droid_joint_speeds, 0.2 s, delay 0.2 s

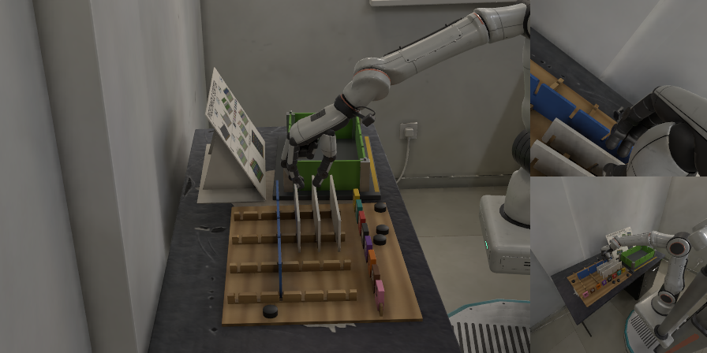R joints -18 3 109 -25 34 12, 638 179 157, 6 -3 -100, 99 15 6, 19, tips 21 46 177, 34 87 178, 9 87 178, -14 57 94, -30 55 85. Torso joints 336. Base. Camera 462 1778 941, 16 -89 -43, -99 -16 -3

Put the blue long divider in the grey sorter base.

[-0.33, 0.43, -0.55, -0.36, 0.27, 0.40, 0.86, 0.000, 0.000, 0.000, 0.000, 0.000, 0.000, 0.000, 0.000, 0.000, 0.000, 0.000, 0.000, 0.000, 0.000, 0.000, 0.000, 0.000, 0.000, 0.00]
